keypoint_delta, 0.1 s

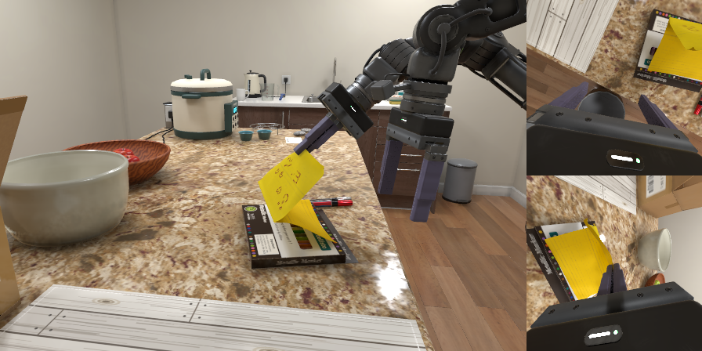R 81 190 772, -72 68 -9, -68 -73 -8, 2. L 230 227 593, -10 99 -1, -12 0 99, 110. Camera 383, 0 30 95, 100 -1 0

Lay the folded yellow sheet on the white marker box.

R492547500496495499502502500 L500500500
